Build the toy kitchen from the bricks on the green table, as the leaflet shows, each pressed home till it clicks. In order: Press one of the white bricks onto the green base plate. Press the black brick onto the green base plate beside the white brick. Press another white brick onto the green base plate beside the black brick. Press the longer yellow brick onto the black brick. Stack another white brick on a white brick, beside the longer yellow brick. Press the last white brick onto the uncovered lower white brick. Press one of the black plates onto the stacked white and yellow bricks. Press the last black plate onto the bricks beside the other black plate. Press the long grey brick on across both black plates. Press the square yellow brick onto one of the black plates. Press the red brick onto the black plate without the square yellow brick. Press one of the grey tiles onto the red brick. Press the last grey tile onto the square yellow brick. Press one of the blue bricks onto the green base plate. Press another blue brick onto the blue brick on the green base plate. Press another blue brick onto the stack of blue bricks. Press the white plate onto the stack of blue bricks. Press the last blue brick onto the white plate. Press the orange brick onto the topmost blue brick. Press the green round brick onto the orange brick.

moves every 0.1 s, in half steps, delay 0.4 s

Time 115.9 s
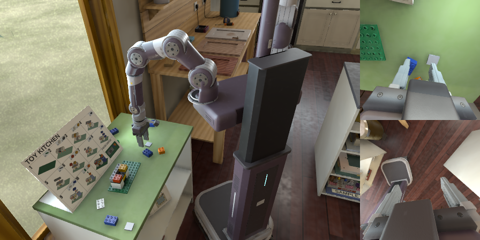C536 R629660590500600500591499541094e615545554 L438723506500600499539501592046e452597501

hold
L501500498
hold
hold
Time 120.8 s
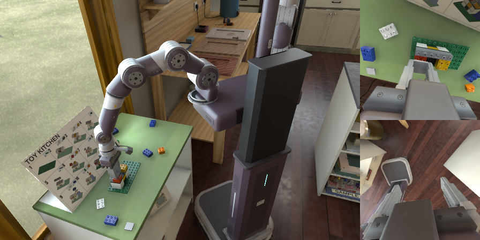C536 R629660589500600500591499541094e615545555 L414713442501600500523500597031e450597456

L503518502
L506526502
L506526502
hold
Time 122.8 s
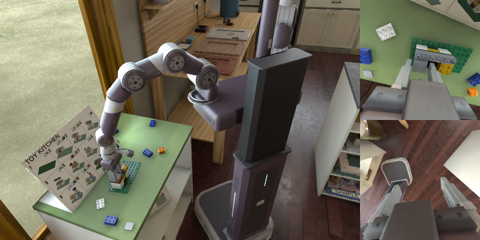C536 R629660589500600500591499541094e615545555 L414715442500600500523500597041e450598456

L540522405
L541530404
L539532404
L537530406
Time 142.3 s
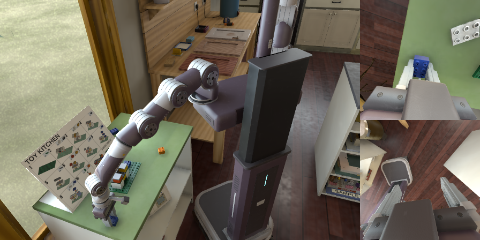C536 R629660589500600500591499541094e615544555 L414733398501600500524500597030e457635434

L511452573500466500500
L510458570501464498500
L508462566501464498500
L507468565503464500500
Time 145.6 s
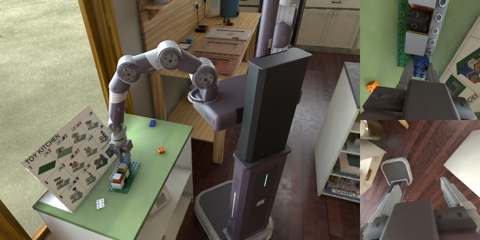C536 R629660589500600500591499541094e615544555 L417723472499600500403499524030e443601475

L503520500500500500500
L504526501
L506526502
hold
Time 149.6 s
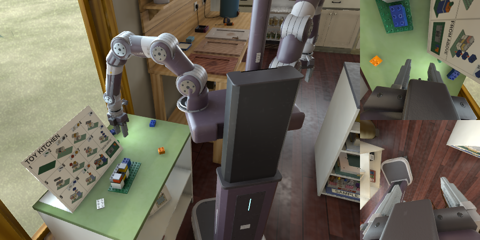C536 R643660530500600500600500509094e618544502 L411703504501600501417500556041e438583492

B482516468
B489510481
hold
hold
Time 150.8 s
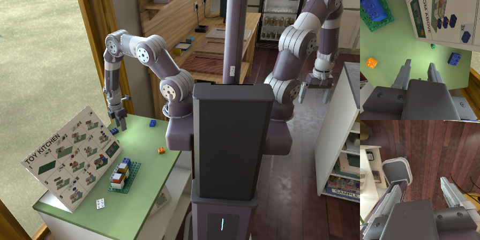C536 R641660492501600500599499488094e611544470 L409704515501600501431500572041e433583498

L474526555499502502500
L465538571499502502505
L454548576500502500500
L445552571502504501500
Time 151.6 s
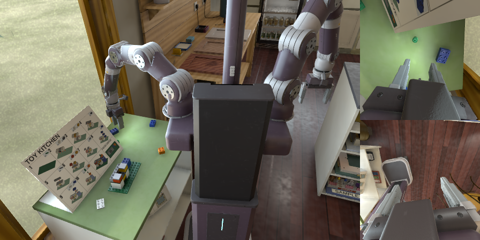C536 R641660492500600500599500488094e611544470 L398715535500600499432501574046e430603508

L483512510
hold
hold
hold
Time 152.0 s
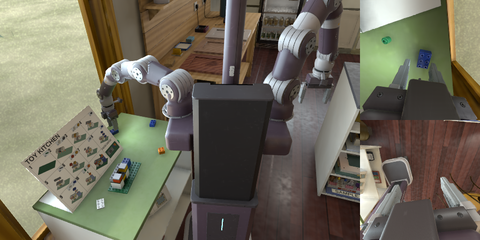C536 R641660492501600500599499488094e611544470 L387725543501600499433501574046e428622510

hold
hold
L500498497
L500496497
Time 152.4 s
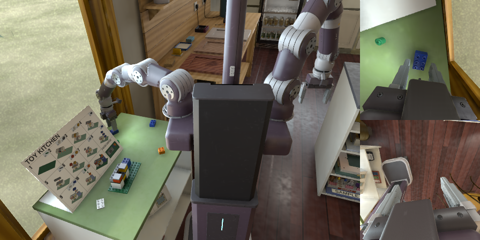C536 R641660492501600500599499488094e611544470 L387725543500600499433500574046e428623510

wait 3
L501510498502502501500
L504522498
L504524498500502500500
L501520498
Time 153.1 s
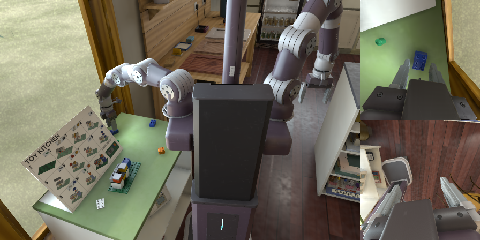C536 R641660492501600500599499488094e611544470 L387725543500600500433500574046e428623509

L501518498
L501514498
L501508498
L500502500
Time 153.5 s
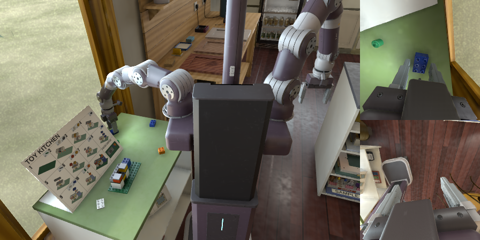C536 R641660492501600500599499488094e611544470 L387730543500600500434500575046e428629509

hold
hold
L501498498500500500460
L501498498500500500460
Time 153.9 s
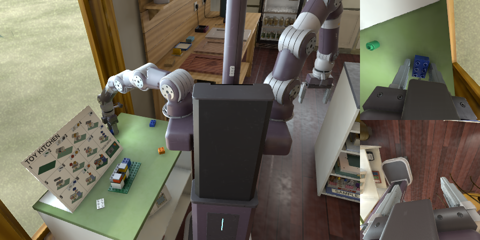C536 R641660492501600500599499488094e611544470 L387733543500600500434500575046e429632509

L501498498500500500463
hold
L502496497
L504490495
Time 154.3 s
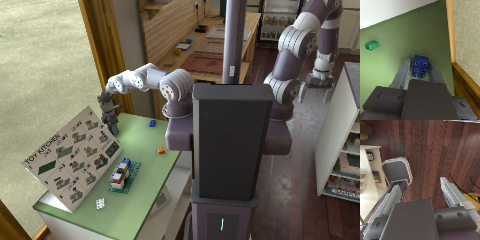C536 R641660492501600500599499488094e611544470 L387733543500600500434500575037e429632509

L510482493502498501500
L529474477500492500500
L551470461500486500500
L569466444501482498500
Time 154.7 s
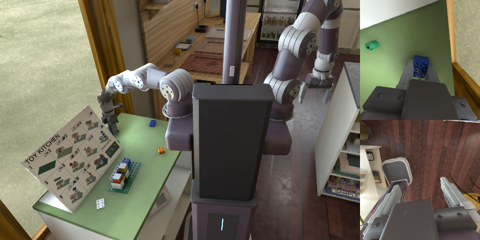C536 R641660492501600500599499488094e611544470 L387733543500600500434500575030e429632509

L577464433500478497500
L574466423498474499500
L569470417498472499500
L558472408498470499500
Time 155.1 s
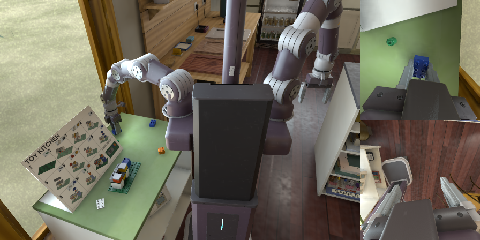C536 R641660492501600500599499488094e611544470 L397727535499600501427499569030e429613508

L545476402498470499500
L531484394498472499500
L521490391498472499500
L514494391498474499500
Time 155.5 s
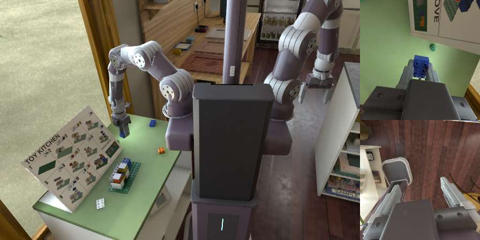C536 R641660492501600500599499488094e611544470 L410721520499600501416499555030e431600504

L509498390498476499500
Re498500499 L507502393498482499500e463498425
L503504405498488499500e466500428
L501506428500494500500e481506441
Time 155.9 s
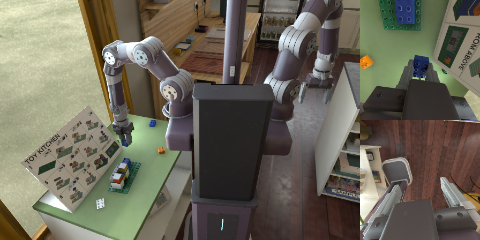C536 R641660492501600500599499488094e611544470 L416717498499600501406499535030e429592493

L502504454e493504460
L502502477e497504480
Le499502494
hold
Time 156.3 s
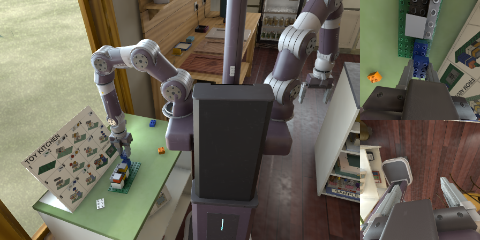C536 R641660492501600500599499488094e611544470 L417718475500600501403500524030e422591473

hold
hold
hold
hold
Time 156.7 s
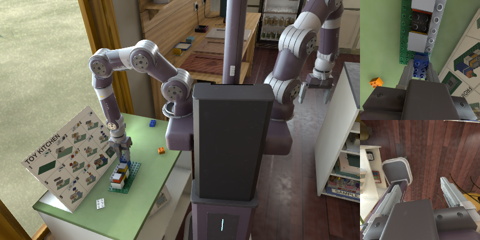C536 R641660492501600500599500488094e611544470 L418718472499600500403499524030e422591471

hold
hold
L502500501
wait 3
L498502499498498499500
L498506499500498497500
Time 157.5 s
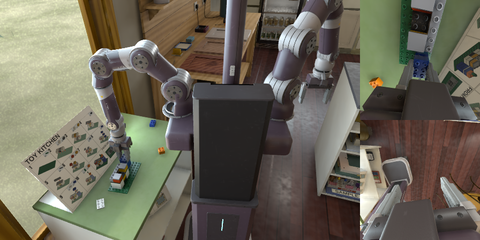C536 R641660492501600500599499488094e611544470 L418719472499600500403499524030e422591471

L500510500
L500514500
L501520498
L504526498
L506526499
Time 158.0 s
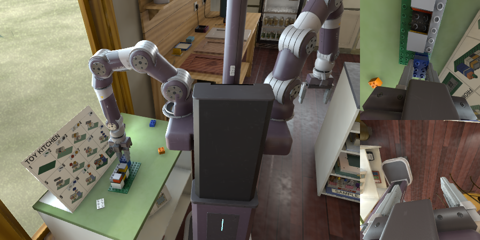C536 R641660492501600500599500488094e611544470 L417720472501600500403501523030e421593471

hold
L503516500
L500504500
L500502500
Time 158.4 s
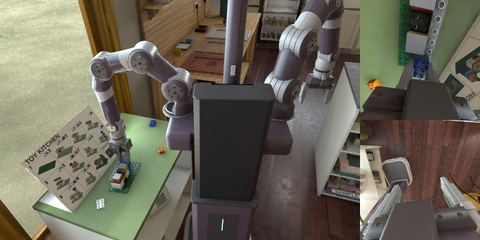C536 R642660492500600500599500488094e611544470 L417721472500600500403500523030e421595471

hold
hold
L501502498500500500511
hold
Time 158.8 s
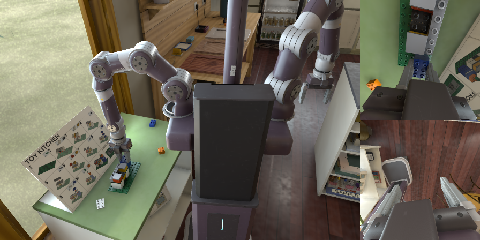C536 R641660492500600500599500488094e611544470 L417721472500600500403500523030e421594471

hold
hold
L502496501
L502480501
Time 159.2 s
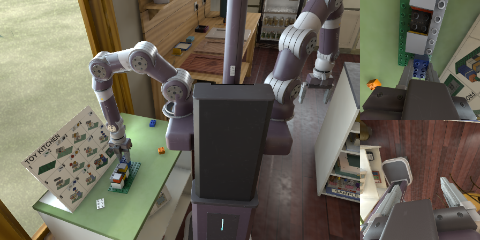C536 R641660492500600500599500488094e611544470 L417721472501600500403501523033e421594471

L501466498
L499468492500498500500
L494474481500496500500
L482472457500490500500
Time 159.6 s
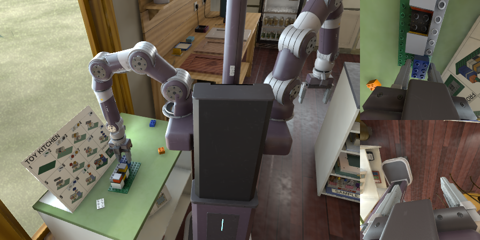C536 R641660492501600500599499488094e611544470 L417721472501600500403501523041e421593471

Re498500499 L474468431500482500505e524474438
L471468414500476500500e526480427
L470474403500472500500
L468490399500472500500
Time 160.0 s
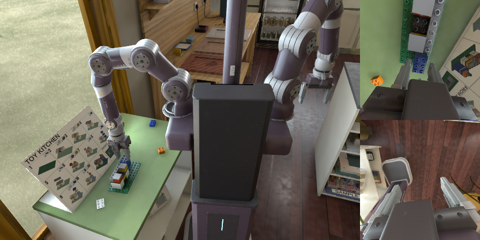C536 R641660492501600500599499488094e611544470 L416714469500600500402500521041e422587466

L471510399498470499500
L468530402497470500500
L468544409497472500500
L466554418499474502500
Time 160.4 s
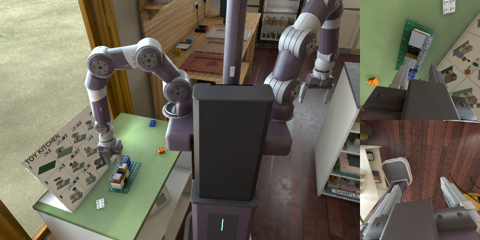C536 R641660492500600500599500488094e611544470 L410709452500600500400500505046e426583454

L467554431499478502500
L475546449497484500500
L484532468497488500500
L491516486
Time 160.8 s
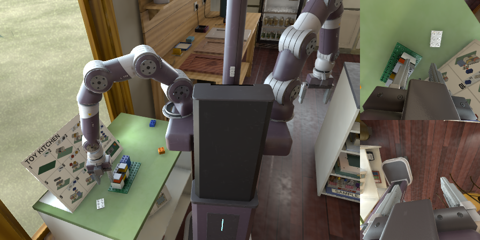C536 R641660492500600500599500488094e611544470 L402716429501600501402501481046e424595435

L498504496
hold
hold
L500512500499502502500
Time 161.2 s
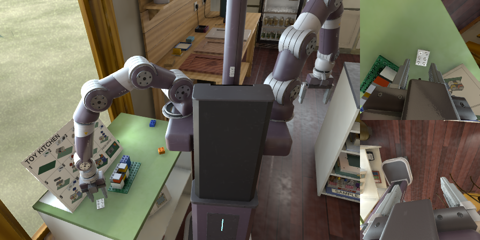C536 R641660492500600500599500488094e611544470 L397725420501600500405501470046e423603431

L497524500
L497530500500502500500
L500530500
L502524501
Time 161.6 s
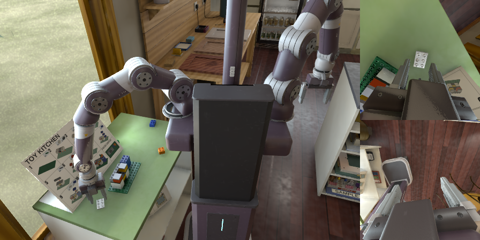C536 R641660492501600500599500488094e611544470 L397725419500600500405500470046e423605430

L502514501
L502508501
hold
hold
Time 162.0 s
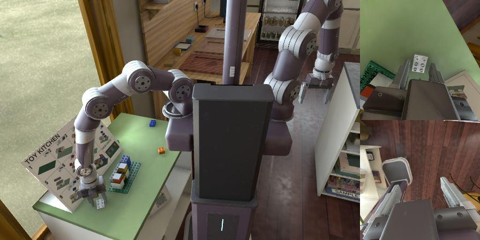C536 R641660492501600500599499488094e611544470 L397732419501600500404500471046e422611430

L500498500499500502460
L502498501500500500460
L502498501500500500460
L500498500500500500490
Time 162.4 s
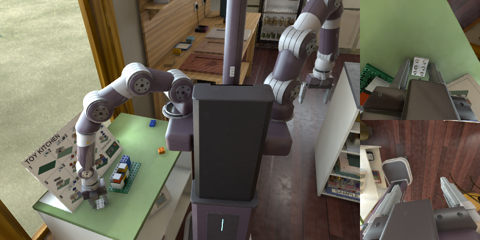C536 R641660492501600500599499488094e611544470 L397734419500600500404500471046e422613430

L502498501500500500490
L502490504500500500490
L500482510
L500472527500506500500
L501462546500512500500
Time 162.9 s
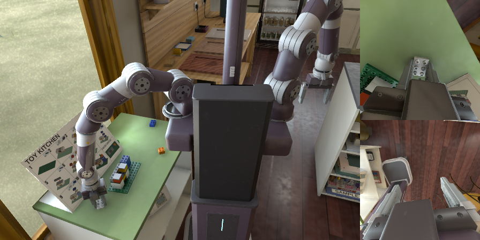C536 R641660492501600500599499488094e611544470 L397734419500600500404500471031e422612430

L501452566500516500500
L502444578500522500500
L509446586501526498500
L513450590501526498500
